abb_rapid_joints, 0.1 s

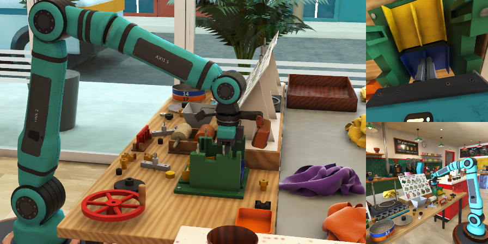R joints 9 5 107 0 68 -6, 679 -102 839, 0 0 -100, 6 100 0, 2. Base. Camera 750 -1558 1414, -13 95 -30, 99 14 1
MoveAbsJ [9.4,5.1,106.8,0.0,68.0,-6.0], vmax, fine, tool0;
g_MoveTo 2.0;
Set_base [0.0,0.0,0.0];

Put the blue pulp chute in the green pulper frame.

MoveAbsJ [9.4,5.3,107.5,0.0,67.2,-6.0], vmax, fine, tool0;
g_MoveTo 0.0;
